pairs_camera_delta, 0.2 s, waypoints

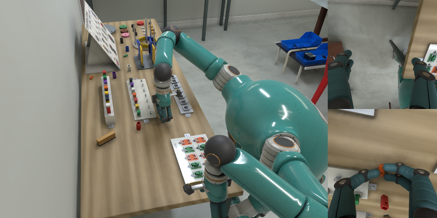R -6 42 1283, -1 78 62, 41 57 -71, 7, tips 0 -14 130, 12 10 131, -12 10 130. L 131 281 819, 1 79 61, -20 -60 78, 126, tips 0 75 145, 12 -74 147, -12 -74 147. Base. Camera 1640, 0 -79 -61

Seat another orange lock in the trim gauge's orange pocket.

R: position x=+10 y=+6 z=-22 rotation rx=+0.0 ry=-12.1 rz=-9.8 grip=-7 thumb thumb_x=+0 thumb_y=+8 thumb_z=-5 index index_x=+0 index_y=-6 index_z=-3 middle middle_x=+0 middle_y=-5 middle_z=-3 | L: position x=+0 y=+0 z=+0 | base forward=+0 left=+0 turn_left=+0.0
